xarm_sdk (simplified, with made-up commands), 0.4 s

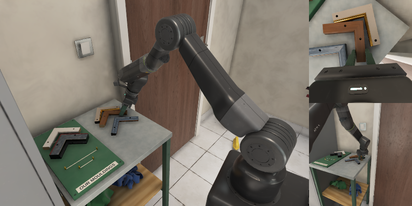R 737 -96 19, 38 26 -89, 57 -82 0, 29. Base. Camera 89 518 633, 48 -69 -54, -82 -57 -2
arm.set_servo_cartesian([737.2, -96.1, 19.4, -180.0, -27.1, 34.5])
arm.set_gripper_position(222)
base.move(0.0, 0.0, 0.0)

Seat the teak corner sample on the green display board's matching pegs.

arm.set_servo_cartesian([734.7, -91.2, 65.7, -180.0, -27.2, 34.3])
arm.set_gripper_position(148)
base.move(-0.1, -0.2, 0.0)
